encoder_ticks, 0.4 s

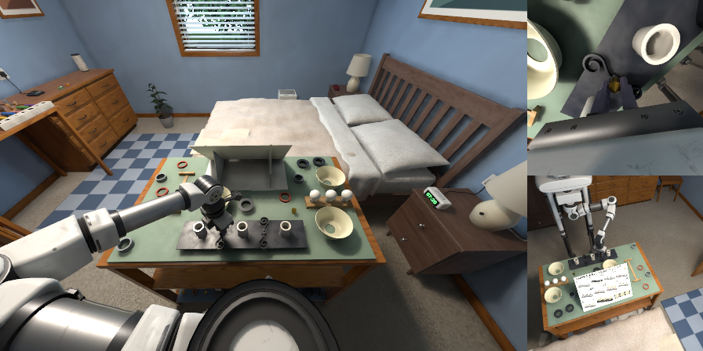R joints -87 102 105 131 91 72 -2, 566 154 68, 0 1 -100, -64 -77 -1, 19. Torso joints 665. Base. Head 0 45. Camera 251 0 659, 71 0 -71, 0 -100 0
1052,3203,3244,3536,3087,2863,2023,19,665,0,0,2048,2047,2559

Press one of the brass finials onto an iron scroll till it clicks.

1052,3203,3244,3536,3087,2863,2023,43,665,0,0,2048,2047,2559
